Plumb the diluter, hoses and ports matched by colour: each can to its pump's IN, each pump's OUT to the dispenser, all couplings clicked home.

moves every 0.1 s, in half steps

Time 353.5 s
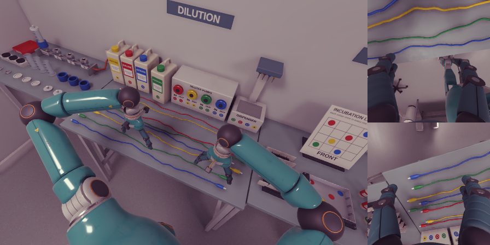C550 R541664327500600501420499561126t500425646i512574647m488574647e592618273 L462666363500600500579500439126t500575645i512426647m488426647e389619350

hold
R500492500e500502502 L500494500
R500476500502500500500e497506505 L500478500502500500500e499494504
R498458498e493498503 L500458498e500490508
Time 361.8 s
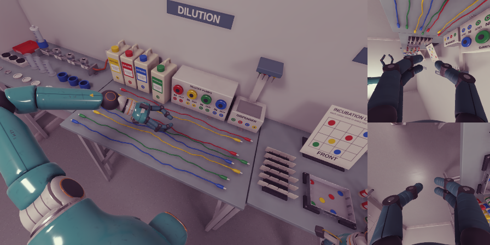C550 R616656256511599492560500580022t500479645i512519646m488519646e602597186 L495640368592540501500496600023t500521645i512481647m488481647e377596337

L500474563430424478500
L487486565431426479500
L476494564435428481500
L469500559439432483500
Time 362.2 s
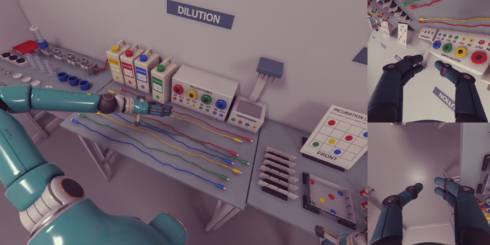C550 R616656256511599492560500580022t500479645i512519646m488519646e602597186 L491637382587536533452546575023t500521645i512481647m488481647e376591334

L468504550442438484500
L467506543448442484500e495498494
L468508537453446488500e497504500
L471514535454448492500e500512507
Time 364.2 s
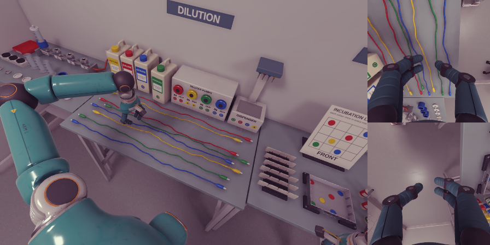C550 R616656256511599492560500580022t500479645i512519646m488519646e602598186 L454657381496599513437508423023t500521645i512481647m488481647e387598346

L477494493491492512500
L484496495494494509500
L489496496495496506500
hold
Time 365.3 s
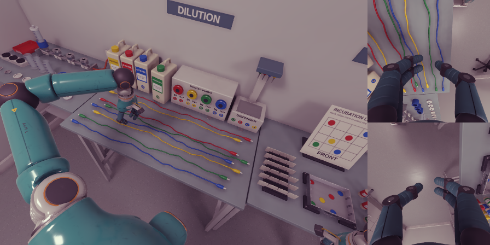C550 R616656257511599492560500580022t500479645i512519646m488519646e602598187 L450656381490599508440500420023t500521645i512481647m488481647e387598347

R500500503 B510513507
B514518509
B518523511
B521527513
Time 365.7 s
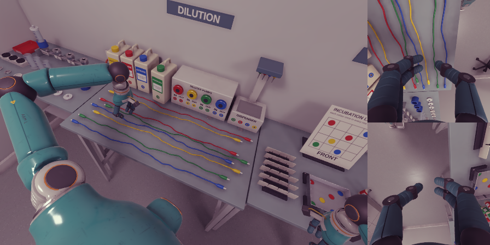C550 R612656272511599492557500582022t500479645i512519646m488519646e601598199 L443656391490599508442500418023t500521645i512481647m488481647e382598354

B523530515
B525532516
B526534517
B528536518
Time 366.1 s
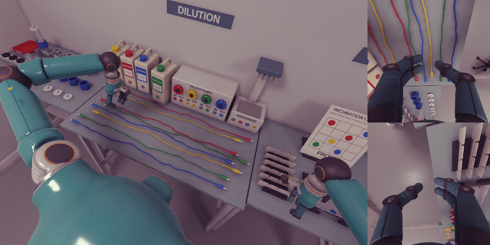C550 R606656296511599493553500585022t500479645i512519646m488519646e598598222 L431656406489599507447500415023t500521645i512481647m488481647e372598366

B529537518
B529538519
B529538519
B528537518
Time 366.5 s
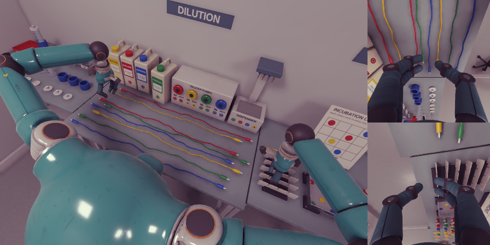C550 R597656324512599493548500588022t500479645i512519646m488519646e594598249 L415656424489599506451500413023t500521645i512481647m488481647e359598380

B527536517
B526534517
B524531516
B521527514
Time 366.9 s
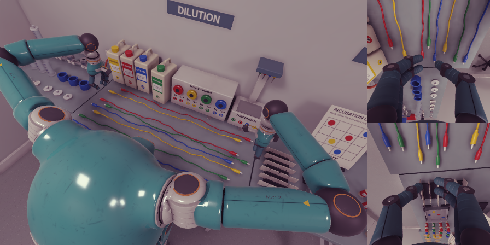C550 R587656347512599494544500590022t500479645i512519646m488519646e588598273 L401657438489599506456500410023t500521645i512481647m488481647e347598392

B519524512
B516520510
B512515507
B508511505
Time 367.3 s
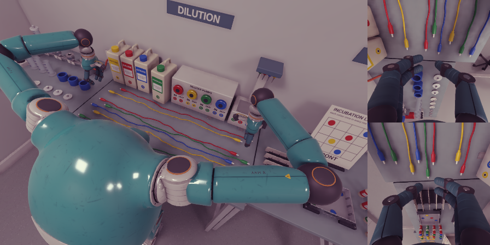C550 R582656360513599494541500591022t500479645i512519646m488519646e584598288 L393657446489599505458500409023t500521645i512481647m488481647e339598399

B505506503
hold
hold
hold
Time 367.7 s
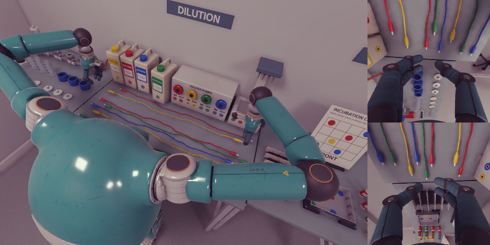C550 R581656361512599494541500591022t500479645i512519646m488519646e583598290 L393656447488599505459500409023t500521645i512481647m488481647e338598400

hold
hold
hold
hold
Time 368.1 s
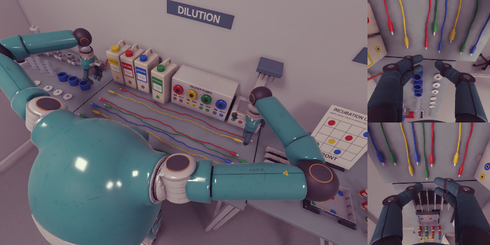C550 R581656361512599494541500591022t500479645i512519646m488519646e583598290 L393656447488599505459500409023t500521645i512481647m488481647e338598400

R509506509 L509506509
R517514523 L519516522502500499500
R529526539500502500500 L535528539504500498500
R540534554502502499500 L548536553507502497500
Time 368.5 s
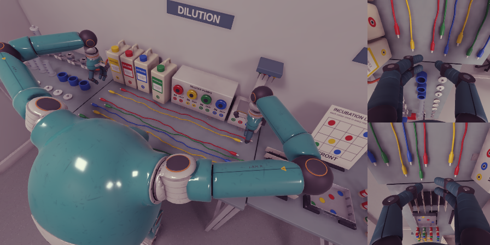C550 R586660367512599494542500591022t500479645i512519646m488519646e584600295 L398661453489599507458502409023t500521645i512481647m488481647e342601405

R551542567504502498500 L560546563511502495500
R558548573504504498500 L565552569513502494500
R558558573504504498500 L566560571515502493500
R552568566504504498500 L561566566515500493500
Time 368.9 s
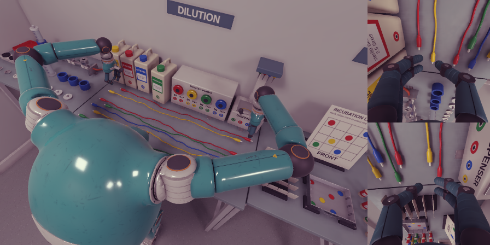C550 R598671383512599496544498590022t500479645i512519647m488519647e585608309 L412673468494598516457512410023t500521645i512481647m488481647e352610415

R539570550504502498500 L548570551511500495500
R524564533504502498500e495528533 L531566534509502496500e528530518
R512550516 L518552520
R506534508 L507538510504500498500
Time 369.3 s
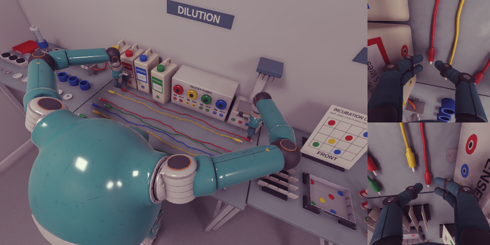C550 R603683389513599497546497589022t500479645i512519647m488519647e584615317 L419685475496598521457518411023t500521645i512481647m488481647e359617420

R502524504 L502526504
R500514500 L500514500
L500504500
R500502500 L500502500
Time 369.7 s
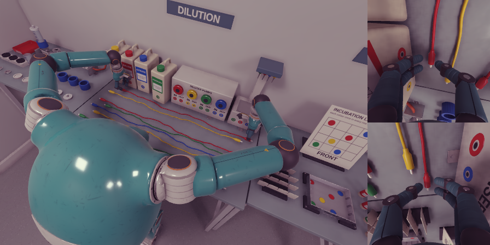C550 R603686389513599498546496589022t500479645i512519647m488519647e584616318 L419688475497598522457518411023t500521645i512481647m488481647e360619420

hold
hold
hold
R502506495500498500500 L499508498
R503514492501496497500 L497518497
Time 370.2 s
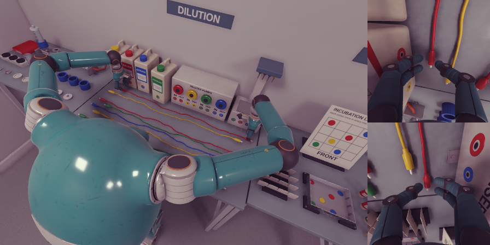C550 R603687389513599498545496589022t500479645i512519647m488519647e584616318 L419689475497598522457518411023t500521645i512481647m488481647e360619420

R504522494 L497526497499500503500
R501522497500498500500 L498524496495500504500
R500518500 L498516496489500505500
R500508500 L499506498485502507500
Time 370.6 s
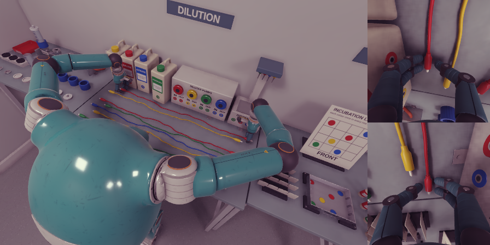C550 R603691388514599498544496590022t500479645i512519647m488519647e584618317 L418693474494598518457514411022t500520645i512481647m488481647e361622421

R500504500 L499506498485502507500
R500504500 L498504496487500506500
Lt500502501
Lt500503501
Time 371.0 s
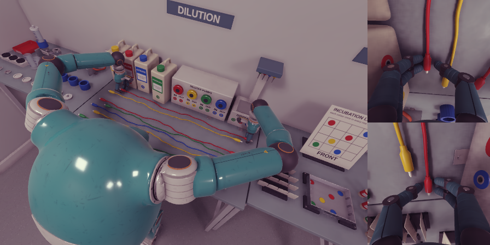C550 R604692388514599498544495590022t500479645i512519646m488519647e584619317 L418694473490599509456504410021t500519645i512481647m488481647e365622423

Ri500501500
hold
Lt500504502
R500502500 L500502500
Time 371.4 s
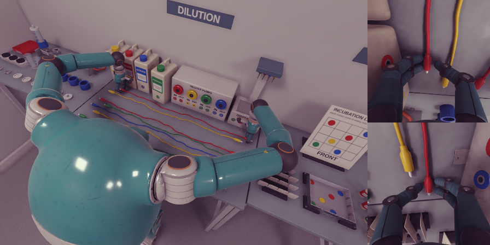C550 R603692388514599498544496590022t500480645i512519646m488519647e584619317 L418694473490599509456504410021t500519645i512481647m488481647e365622423

R500504500
hold
Lt500504501
Ri500501501
R501502502 Lt500505501
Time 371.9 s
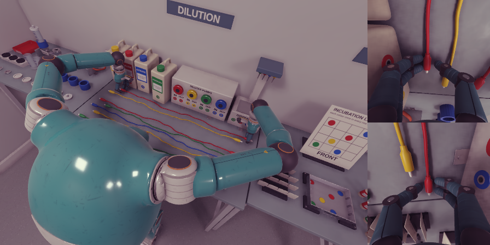C550 R603692388514599498544496590022t500480645i512519646m488519647e584619317 L418694473490599509456504410022t500520645i512481647m488481647e365622423

hold
L500502500
R500502500
hold
hold
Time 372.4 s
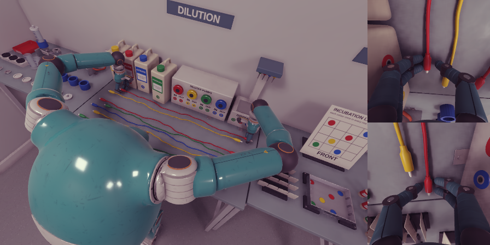C550 R603692388514599498544495590022t500479645i512519646m488519647e584619317 L418694473490599509456504410023t500521645i512481647m488481647e365622423

R498502501t500504500i500496500m500495500 L502504499t500496500i500505500m500505500
R496504502t500505500i500495500 Lt500495500
Rm500495500 Li500505500m500505500
Rt500505500i500495500m500495500 Lt500495500i500505500m500505500
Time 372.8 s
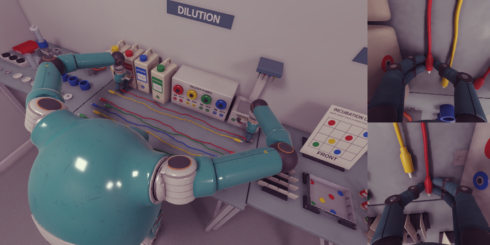C550 R603692388514599498544495590014t500484645i512515646m488514647e584619317 L418694473490599509456504410015t500517645i512485647m488486647e365623423

Rt500505500i500495500m500495500 Lt500495500i500505500m500505500
Rt500499500i500498500m500499500 Lt500501500i500501500m500505500
Rt500512495i500491497m500491496 Lt500494498i500505498m500504498
Rt500523488i500482492m500482491 Lt500481491i500515493m500513493
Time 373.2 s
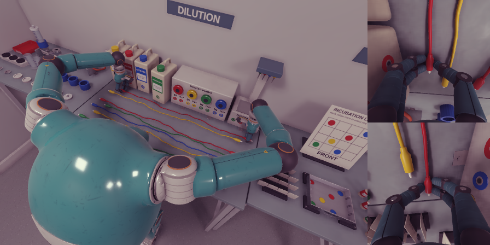C550 R603692389514599498544495590011t500485645i512514646m488512646e584619317 L418694473490599509456504410011t500516645i512487647m488488647e366623423

Rt500532481i500476488m500475487 Lt500470484i500523489m500521489
Lt500469481i500525487m500523488
R500500500i500476488 L502498499t500470482
R500494500 L502492499m500523488
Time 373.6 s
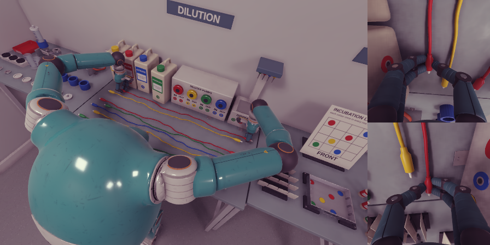C550 R603692388514599498544496590008t500487644i512513646m488512646e584619317 L418694473490599509456504410008t500514644i512488646m488489646e365623423

R498480501 L503478501
R496464502 L504464498
R496458502 L505458497
R496460502 L505462497
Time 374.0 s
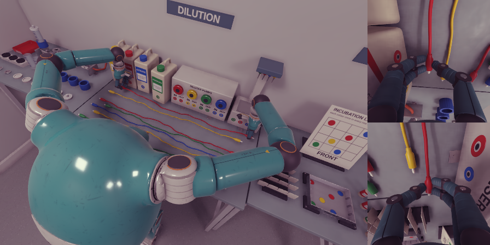C550 R602684389514599498544495590008t500487644i512513646m488512646e584616316 L419686473490599510456505410008t500514644i512488646m488489646e365620423

R497476503 L504476498
hold
R498502501
hold
R497498499 L500500500500502500500
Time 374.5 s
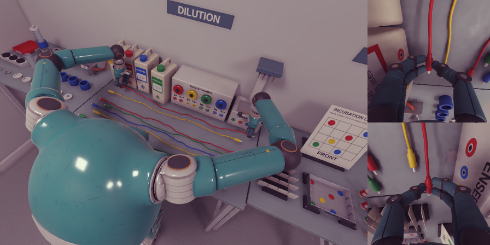C550 R602682389514599498544496590008t500487644i512513646m488512646e584615317 L419684473490599510456504410008t500514644i512488646m488489646e365619423

R486484502500498500500 L500500500500506500500
R469470510500494500500 L502500499500512500500
R446462521503482501500 L502502499502522499500
R424464531504468500500 L502502499502530499500
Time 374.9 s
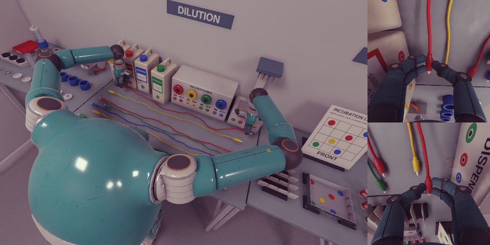C550 R595676391514599500538495593008t500487644i512513646m488512646e584613317 L420684473491599511448505415008t500514644i512488646m488489646e364618422

R406476535504458500500e496488515 L502500499502534499500
R397488534504454500500e494492520 L503500501502538499500
R395498531505454502500e494500525 L501500502502538499500
R397500530505454502500 L503498501503538497500
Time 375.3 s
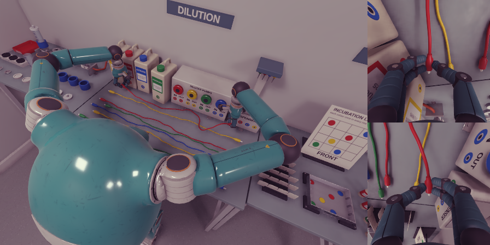C550 R574673399513599508506491599008t500487644i512513646m488512646e583611321 L420684473496599514427506432008t500514644i512488646m488489646e362618421

R401506534505454502500 L502500499501538497500
R407502541507452501500 L502498499502540499500
R410502544505452502500 L502500499502540499500
R412502547505454502500 L502500499502538499500e490492493
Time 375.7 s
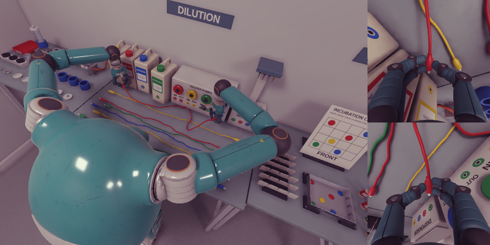C550 R553674407508598516470487595008t500487644i512513646m488512646e580614330 L421684473501599515410508457008t500514644i512488646m488489646e360618420

R413502549507454501500t500528483i500475487m500475487 L503500501501538497500
R414504548506454499500 L503500501503538497500
R411506545504454500500 L502502499502538499500
R408502545505452502500e464506556 L503498501502540499500
